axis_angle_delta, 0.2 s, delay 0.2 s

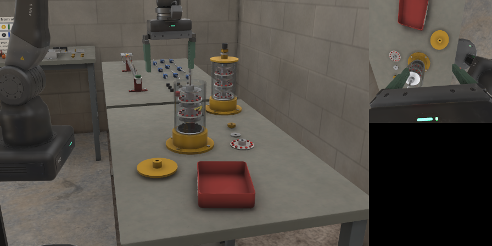R 510 -99 278, 0 -1 -100, -95 -31 0, 110. Base. Camera 527 -1110 475, 2 94 -34, 100 -2 0

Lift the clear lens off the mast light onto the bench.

position: 4.3 7.8 2.6; rotation: 0.87 0.48 -0.14 0.2
base: 0.0 0.0 0.0
